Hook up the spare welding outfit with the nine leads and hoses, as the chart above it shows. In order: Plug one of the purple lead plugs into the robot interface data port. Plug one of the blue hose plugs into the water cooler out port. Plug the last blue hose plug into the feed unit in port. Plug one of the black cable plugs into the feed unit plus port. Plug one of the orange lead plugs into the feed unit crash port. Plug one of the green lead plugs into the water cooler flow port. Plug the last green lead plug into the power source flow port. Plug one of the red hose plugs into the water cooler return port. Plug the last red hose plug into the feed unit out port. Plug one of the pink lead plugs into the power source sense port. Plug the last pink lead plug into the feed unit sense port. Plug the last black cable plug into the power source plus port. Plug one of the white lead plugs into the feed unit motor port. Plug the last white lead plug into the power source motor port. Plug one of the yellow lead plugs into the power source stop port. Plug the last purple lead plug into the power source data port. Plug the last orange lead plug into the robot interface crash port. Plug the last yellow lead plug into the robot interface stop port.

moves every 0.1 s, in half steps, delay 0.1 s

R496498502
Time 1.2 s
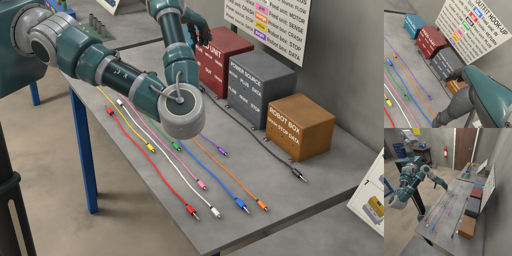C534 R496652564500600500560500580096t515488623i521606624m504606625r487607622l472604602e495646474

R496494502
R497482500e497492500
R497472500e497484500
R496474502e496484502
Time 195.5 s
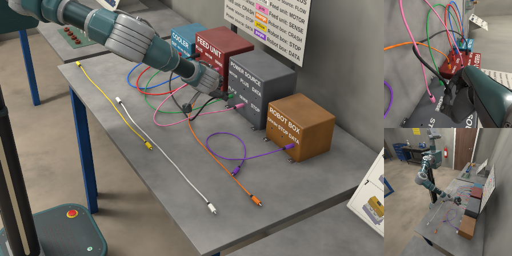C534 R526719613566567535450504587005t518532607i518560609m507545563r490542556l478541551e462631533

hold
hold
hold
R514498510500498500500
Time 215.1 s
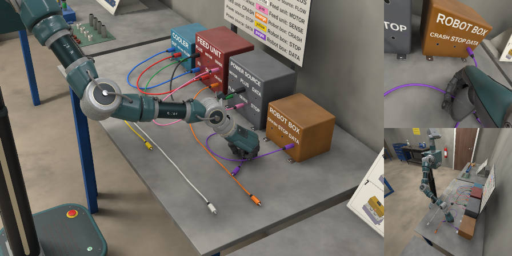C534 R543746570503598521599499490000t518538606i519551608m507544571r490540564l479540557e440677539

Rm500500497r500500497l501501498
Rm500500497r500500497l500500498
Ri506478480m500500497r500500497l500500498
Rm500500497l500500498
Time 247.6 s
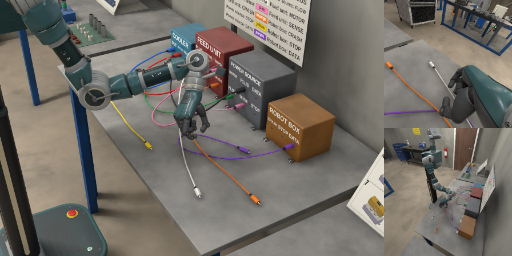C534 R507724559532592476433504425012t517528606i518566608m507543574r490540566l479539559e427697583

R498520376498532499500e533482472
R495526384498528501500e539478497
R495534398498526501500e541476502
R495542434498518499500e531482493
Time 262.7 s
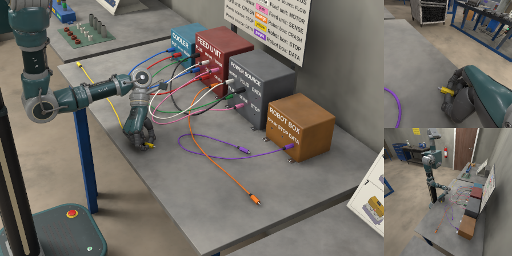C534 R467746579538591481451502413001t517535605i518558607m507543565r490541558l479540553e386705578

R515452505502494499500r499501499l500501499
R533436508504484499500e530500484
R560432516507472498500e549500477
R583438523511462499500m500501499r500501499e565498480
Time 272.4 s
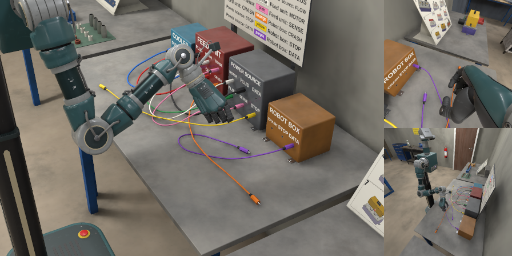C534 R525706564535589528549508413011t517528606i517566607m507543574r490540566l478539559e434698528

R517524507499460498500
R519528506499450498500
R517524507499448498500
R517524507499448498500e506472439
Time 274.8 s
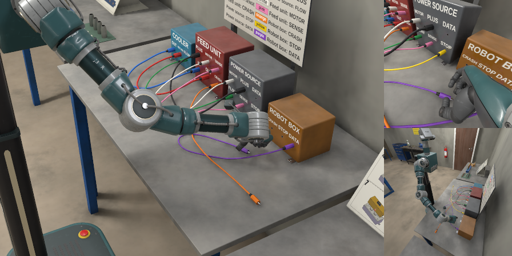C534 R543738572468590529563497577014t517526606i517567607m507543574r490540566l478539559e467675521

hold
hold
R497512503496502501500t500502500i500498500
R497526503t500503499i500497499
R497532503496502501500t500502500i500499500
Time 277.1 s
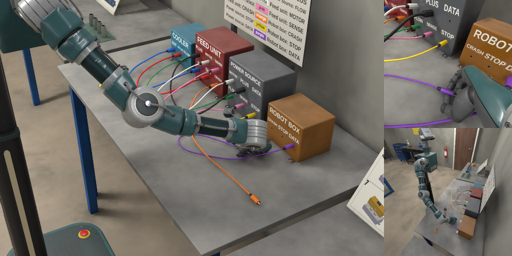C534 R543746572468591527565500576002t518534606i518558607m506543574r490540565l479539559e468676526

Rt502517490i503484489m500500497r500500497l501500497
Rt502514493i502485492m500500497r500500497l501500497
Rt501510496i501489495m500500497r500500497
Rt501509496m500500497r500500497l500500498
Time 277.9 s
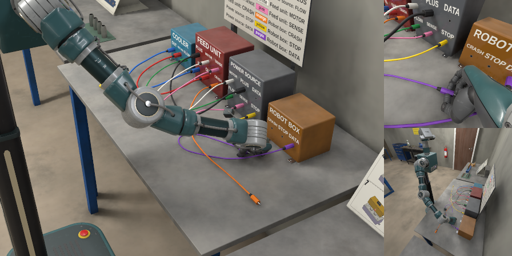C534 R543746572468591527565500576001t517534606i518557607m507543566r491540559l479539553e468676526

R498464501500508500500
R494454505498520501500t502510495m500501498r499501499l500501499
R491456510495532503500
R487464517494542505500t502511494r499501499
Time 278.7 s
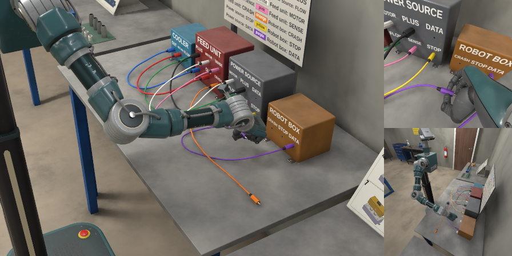C534 R541733577478591535591506541001t518535606i519557607m507545563r490542556l478542551e457676509

R487478523498548508500t503522486i504479485
R487478521498548506500
R487478521498550506500
R487478521498550506500
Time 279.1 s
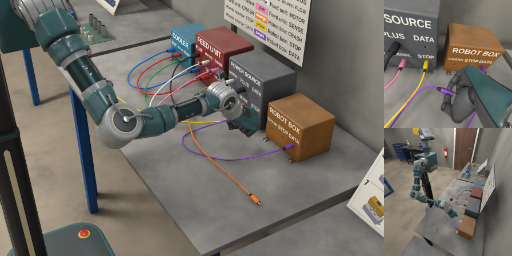C534 R539729582486591540599510512001t518535606i519557607m507545563r490543556l478542551e454678509

R489480522500548506500
R489478522500548506500
R487478521500548506500t503521487i504480486
R487478521501548504500
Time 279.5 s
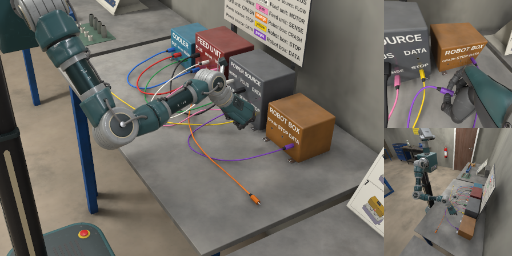C534 R537724587498590544595515473001t518535606i519557607m507545563r490543556l478542551e451686518

R487478523503548505500t504522485i505479484
R486478525502548507500
R486478525502548507500
R488476528503548505500e509512561
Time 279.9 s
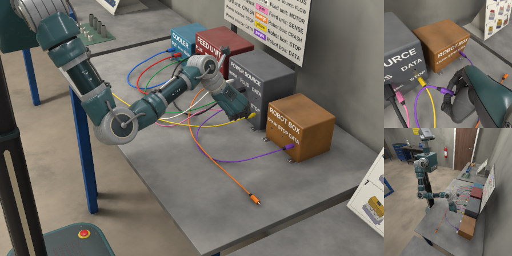C534 R535719591510589544579520442001t518535606i519557607m507545563r490543556l478542551e450691530

R491482529503548505500
R499492533503548505500
R507506531503538503500t503520488i505480486
R516520523502522501500t502518489i504482487m500500499
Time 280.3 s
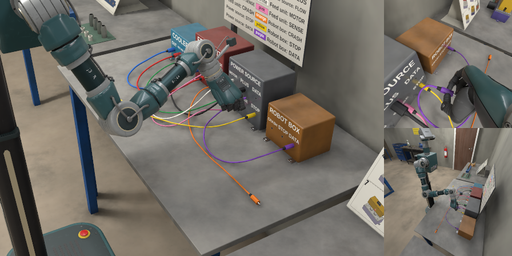C534 R535717597522588542553525419001t518535606i519557607m507545563r490543556l478542551e452693544

R515522513t501514492i503486491m500500498r500501499l500500499
R507510504500502500500t501509495i502489494
Ri502490494
R496498501m500500501l500500501
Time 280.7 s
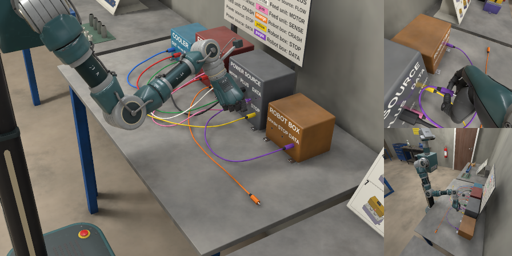C534 R539720599525588541548526416002t518535606i518557608m507545561r490544555l478542550e453692547

hold
hold
R516498511500502500500
R532498520502504501500
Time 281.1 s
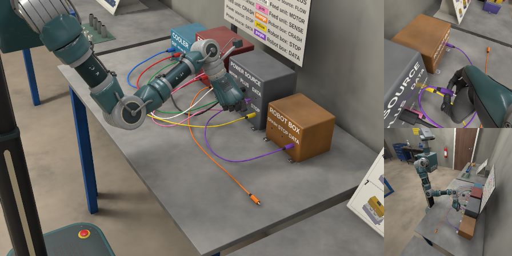C534 R539720600525588541548526416002t518534606i519557607m507545562r490544555l478542551e454692548

R534496525502504501500r500499501
R525496520499504502500
R514496510500502500500
R505498506t502512494i502487492
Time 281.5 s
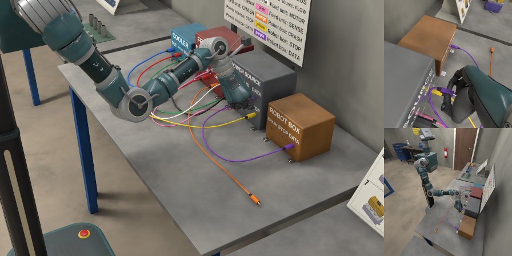C534 R545720603525588540545526415002t518535605i519557607m507545562r490543556l478542551e458689553

Rt503515493i503485491
Rt503517491i503483489
Rt504519489i503481487
Rt504521487i504480486
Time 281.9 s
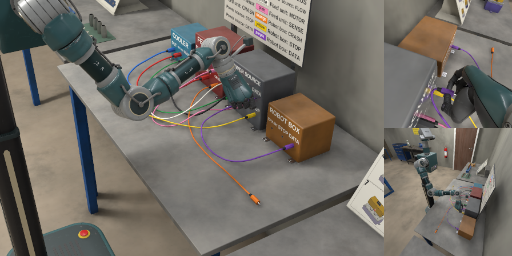C534 R546720603525588541545527415001t517535606i519557607m507545562r490543556l478542551e458689554

Rt505522486i505479485
R499498504
R504496507500502500500
R509496511501504498500
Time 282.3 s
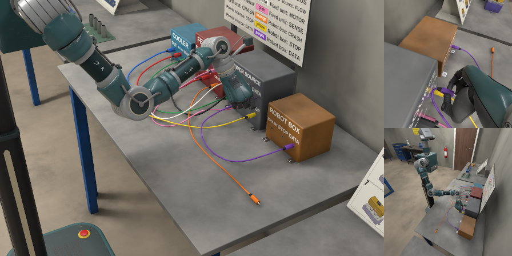C534 R546720603525588541545527415001t517535605i519557607m507545562r490543556l478542551e458689554

R511496512
R513498512
R511496514500502500500
R510496515500504500500
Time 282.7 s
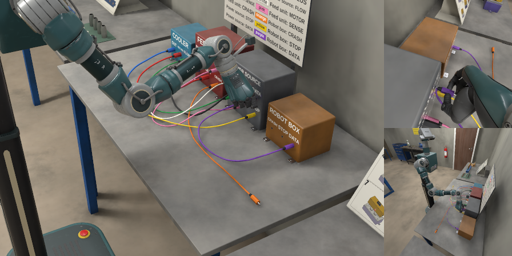C534 R548720605526588540543527414001t517535605i519557607m507545562r490543556l478542551e460687557

R510494515501504498500
R512492516501504498500t504521486
R511494518502504499500
R513494520
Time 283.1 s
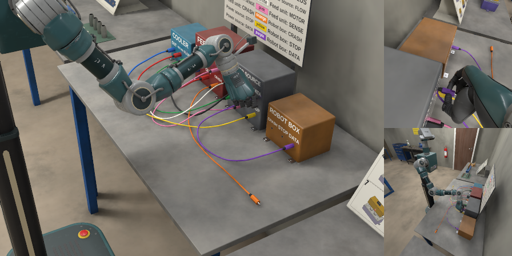C534 R549719605528588539539527412001t515536605i518558607m507545562r490543556l478542551e460687559

R513496520501502498500
R513498519
R516498517500502500500
R516496515
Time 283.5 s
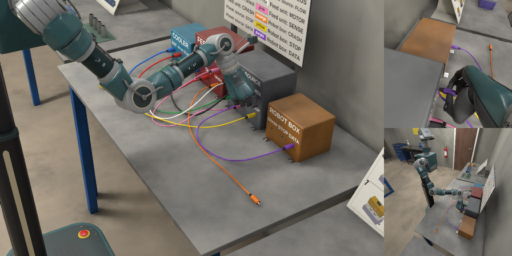C534 R549719606529588538537527411000t513537604i518558607m507545562r490543556l478542551e461686560

R518494518501500498500
R518492518501500498500
R515494519e518486503
R515496521e520484497
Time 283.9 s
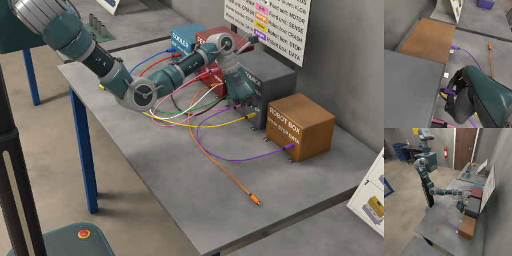C534 R549719606529588538535527410000t511537604i518558607m507545562r490543556l478542551e461686561

hold
hold
hold
R511498514501492498500
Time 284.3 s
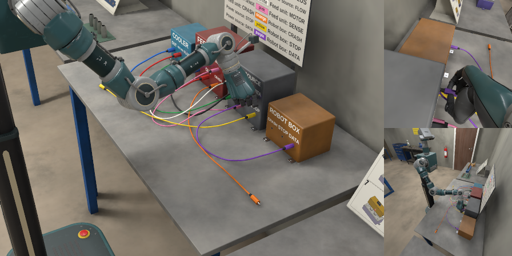C534 R549719606529588538535527410000t511537603i518558607m507545562r490543556l478542551e463685560

R505498510501490498500
R504500514
R508500517502498501500
R509500517502500501500
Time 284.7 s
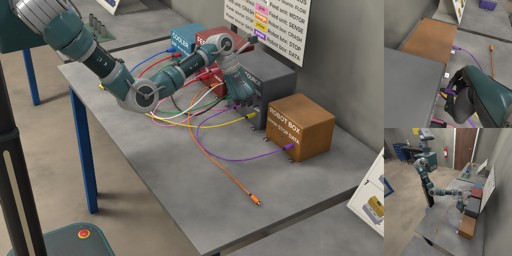C534 R549720606528588539538527411000t512537604i518558607m507545562r490543556l478542551e462686558

R513500514
R513498512501500498500
R514494510
R515492513
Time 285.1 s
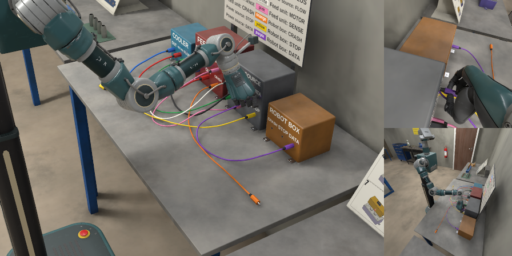C534 R549720606529587539537527411000t512537604i518558607m507545562r490543556l478542551e462685558

R514490517500500500500
R511494520
R510496522
R511500520501498498500
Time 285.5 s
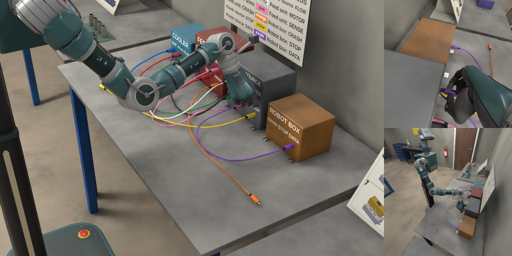C534 R549719606529588538535527410000t512537604i518558607m507545562r490543556l478542551e462685559

R513502519
R514500515
R517496513
R517494513
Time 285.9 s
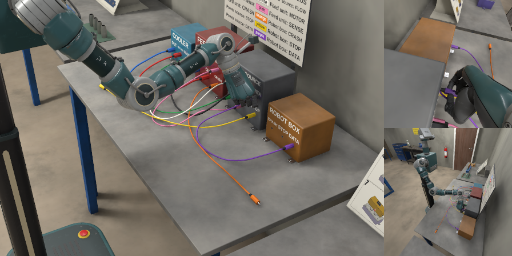C534 R549720606529588538535527410000t512537604i518558607m507545562r490543556l478542551e462685559

R518490516
R517492520
R514494523
R515496521
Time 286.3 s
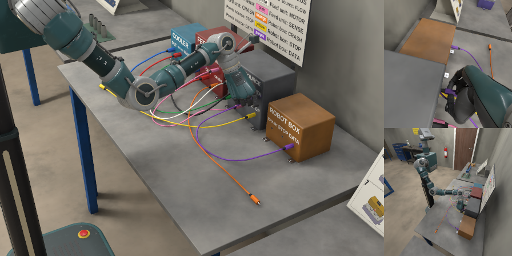C534 R550719606529588538535527410000t511538603i518558607m507545562r490543556l478542551e463685560

R517498520
hold
hold
hold
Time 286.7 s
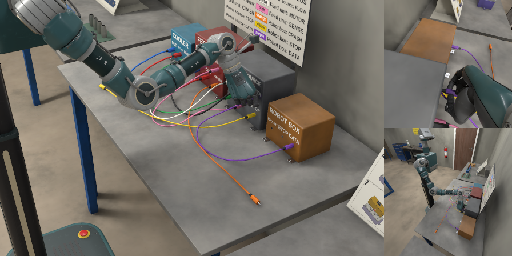C534 R551719607529588538535527410000t512537604i518558607m507545562r490543556l478542551e463684560

hold
hold
hold
hold
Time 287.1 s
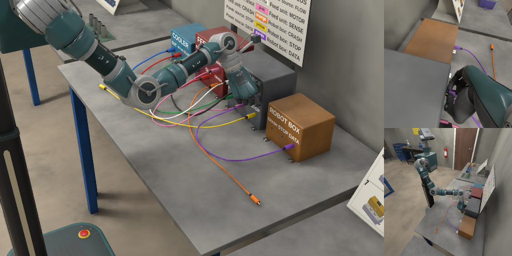C534 R551719607529588538536527411000t512537604i518558607m507545562r490543556l478542551e463684561

R496496505
R486496498
R470496487
R458496479
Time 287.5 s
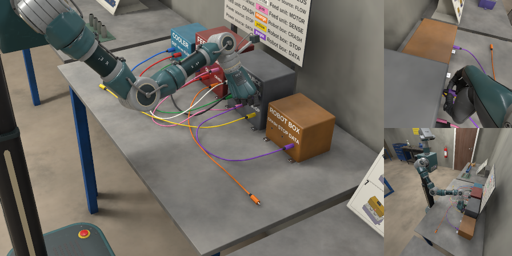C534 R550719607529587539536527411000t514537604i518558607m507545562r490543556l478542551e462685559

R455498474
R462498474t504517490i504481488r499500499
R477498485t504513493i503484491
Rt503509495i502488494m500500499r500501499l500500499
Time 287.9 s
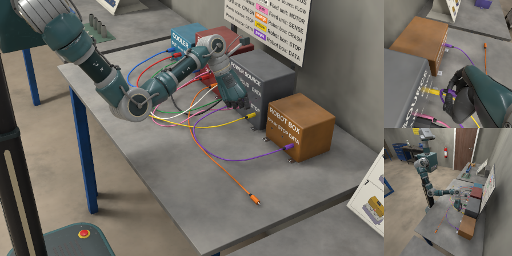C534 R542719602529587539536527411000t514536605i519558607m507545562r490543555l478542551e456690553

R498500501t504508496i502489495
Rt503509495i502489494m499500500l501500500
Rm500500501
R497498497
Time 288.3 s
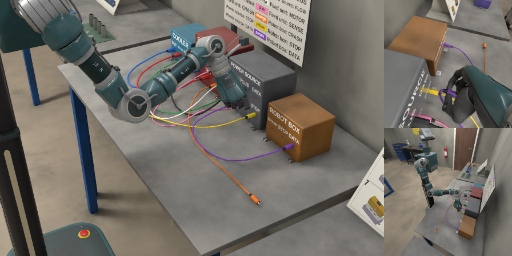C534 R542719602529587539536527411001t515536605i519558608m506545562r490544555l478542550e456690553

R495500488498490499500e503498476
R492502479496480501500
R490502472496472501500
R490500472496466501500
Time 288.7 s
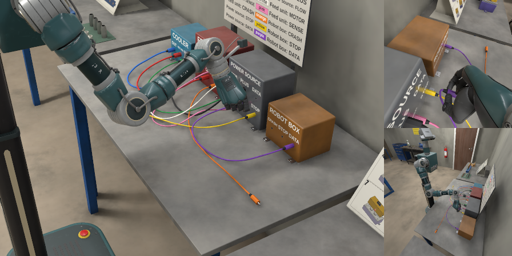C534 R541720599525588539545526414001t515535605i518558608m507545562r490544555l478542550e456690548

R491500474496462499500
R492500477494460498500
R492502479494460498500
R494502479494462498500
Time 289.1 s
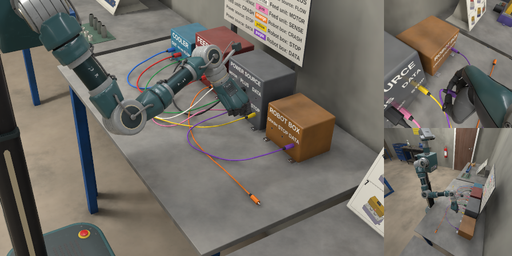C534 R539720593514590541567522429001t515536605i518558608m507545562r490544555l478542550e454690537

R494502479494462498500e503484447
R494502479494462498500
R493502481497462497500t501510495i502488493r500499501
R495502482497460497500t501509495
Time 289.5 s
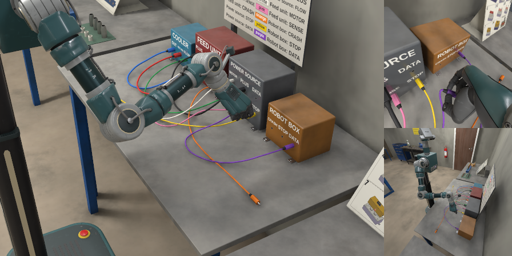C534 R538721589504592540585518450001t515536605i518558608m507545562r490544555l478542550e454687526

R495504482495460496500
R497506482495462496500
R494508484497462497500
R496508484497462497500
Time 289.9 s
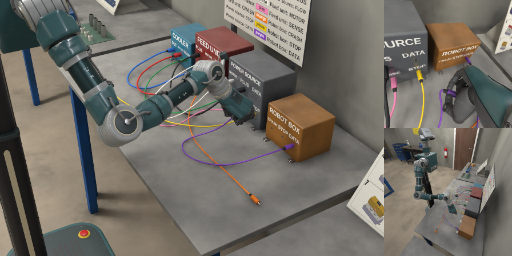C534 R537722585495593536596514475001t514536605i518558608m507545562r490543556l478542551e454683516

R497508482495462494500
R499508483495462494500
R498508485497462495500
R500510487497462495500
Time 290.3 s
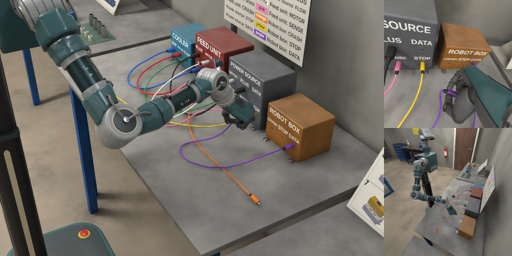C534 R536725581488595530599510507001t514536605i518558608m507545562r490543556l478542551e455677508

R500512487498462493500t501510495
R500512485500462494500t501509495
R500512487500462494500
R501514488498462493500t502510495
